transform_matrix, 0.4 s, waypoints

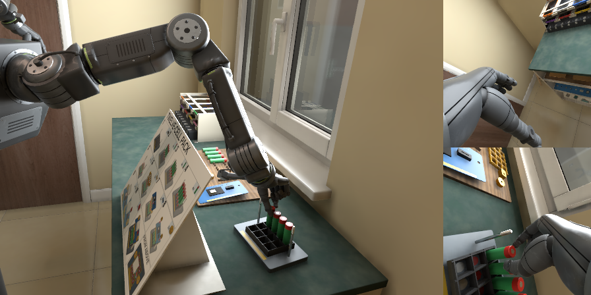R 194 -710 78, -2 -29 -96, 97 -22 5, 14, tips 12 21 105, 13 58 106, 6 37 61, -9 33 54, -18 33 49. L 446 227 348, 0 0 -100, -100 0 0, 81, tips 13 10 103, 18 -89 104, 3 -90 105, -11 -90 102, -24 -88 86. Base. Camera -478 -746 500, 90 24 -38, 28 -96 6
right matrix: 0.227 0.974 -0.020 0.194 0.932 -0.223 -0.288 -0.710 -0.284 0.047 -0.958 0.078; gripper: 0.014; thumb: 0.012 0.021 0.105; index: 0.013 0.058 0.106; middle: 0.006 0.037 0.061; ring: -0.009 0.033 0.054; little: -0.018 0.033 0.049
left matrix: 0.001 -1.000 -0.002 0.446 -1.000 -0.001 0.001 0.227 -0.001 0.002 -1.000 0.348; gripper: 0.081; thumb: 0.013 0.010 0.103; index: 0.018 -0.089 0.104; middle: 0.003 -0.090 0.105; ring: -0.011 -0.090 0.102; little: -0.024 -0.088 0.086
base: 0.000 0.000 0.000

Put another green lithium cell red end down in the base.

right matrix: 0.227 0.974 -0.020 0.195 0.931 -0.223 -0.288 -0.709 -0.285 0.047 -0.957 0.101; ring: -0.009 0.034 0.055
left matrix: 0.001 -1.000 -0.003 0.446 -1.000 -0.001 0.002 0.227 -0.002 0.003 -1.000 0.348
